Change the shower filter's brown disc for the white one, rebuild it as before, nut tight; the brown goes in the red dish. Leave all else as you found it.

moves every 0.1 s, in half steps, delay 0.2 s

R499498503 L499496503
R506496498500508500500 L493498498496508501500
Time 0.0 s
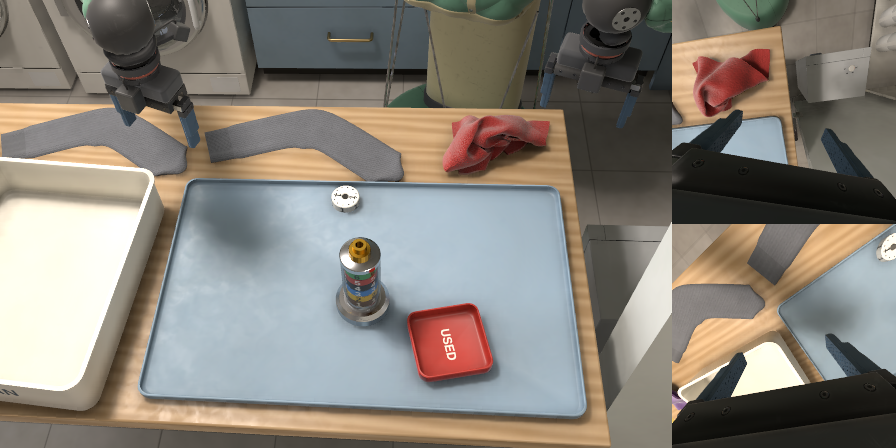C555 R419711446500600500590500457110e382674566 L586720454500600500590500457110e708682477

R515496490500520500496 L481500490493520503500
R523496483500530500500 L471500485489528504500
R527496479500536500496 L466500483487534505500
R529494481500538500500 L465500481485536506500
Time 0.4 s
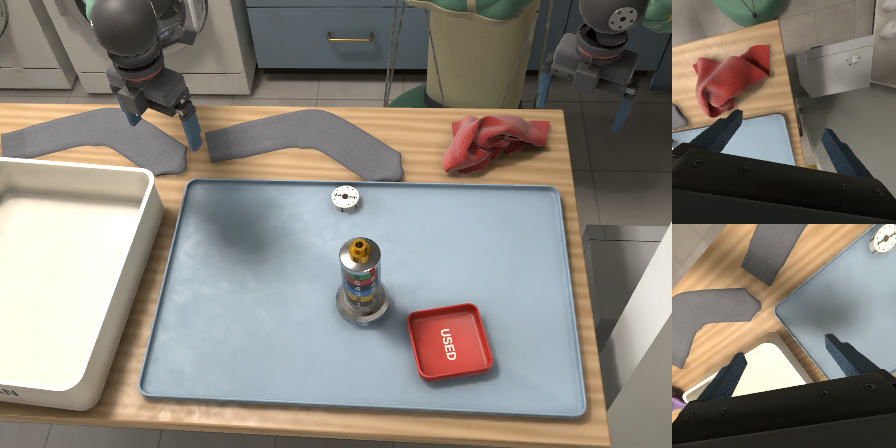C555 R422711444500600500586500448106e383674564 L583720452498600497586500449110e707682476

R529494481497538499500 L465500481485536506500
R531494480497538499500 L465500481484536504500
R529494481500538500496 L465500481484534502500
R529494481500540500500 L465500481484534502500e478496481
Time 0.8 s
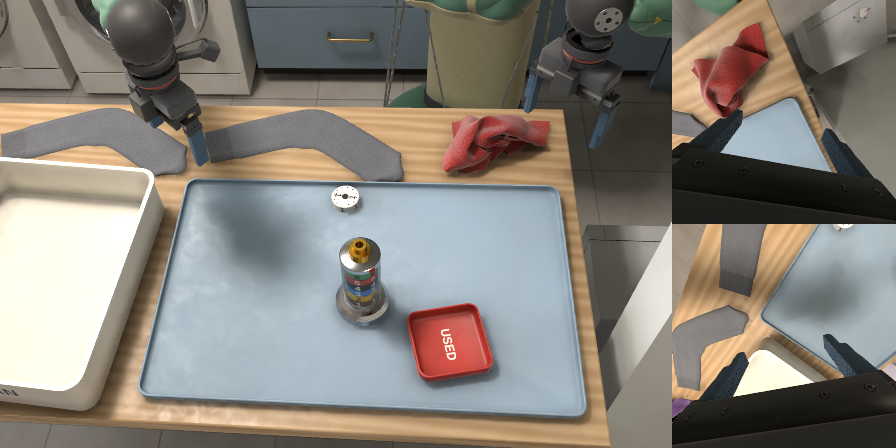C555 R428711439500600500568500426105e386672558 L576721448493599488569496428110e704682472

R528494479500538500500e525492463 L465500481483534500500e478494481
R529494481500538500500e525492463 L465498481481536501500e479498482
R529492481500538500496e525496463 L466498483483536500500
R529494481500538500500e525496465 L466500483482534498500
